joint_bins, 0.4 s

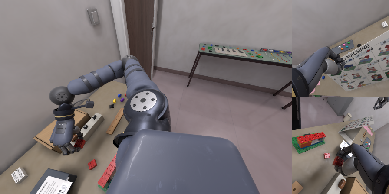R joints 75 71 -83 123 111 -62 -52, 375 -196 148, 0 0 -100, -11 99 0, 26, tips 16 26 124, 24 67 125, 6 67 125, -10 43 56, -22 42 51. L joints 137 93 -107 132 85 -85 40, 397 359 321, 0 0 -100, -100 0 0, 0, tips 15 -41 124, 23 -50 125, 6 -49 125, -10 -41 60, -22 -40 55. Torso joints 629. Base. Head -83 46. Camera 60 -80 602, 8 -69 -72, -99 -12 0

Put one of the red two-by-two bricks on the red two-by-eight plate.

126 109 129 140 132 109 104 30 128 128 128 128 128 128 128 128 128 128 128 128 128 128 128 128 128 128 128 128 128 128 0 128 128 128 128 128 128 128 128 128 128 128 128 128 128 128 128 128 128 128 128 128
